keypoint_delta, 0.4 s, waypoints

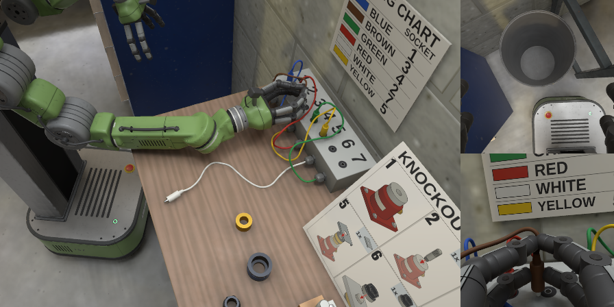R 181 665 621, 91 -10 40, 41 7 -91, 0, tips 17 -5 147, 18 6 147, -18 12 146, -18 -12 146. L -228 769 930, 34 94 -4, -14 1 -99, 126, tips 18 74 147, 18 -74 147, -18 -74 147, -18 74 147. Camera 777, 2 83 56, 100 -2 0

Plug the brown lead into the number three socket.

R517492489495516513497514514t501526483i500463474m500466479r500535478 L500500500499500501499500501
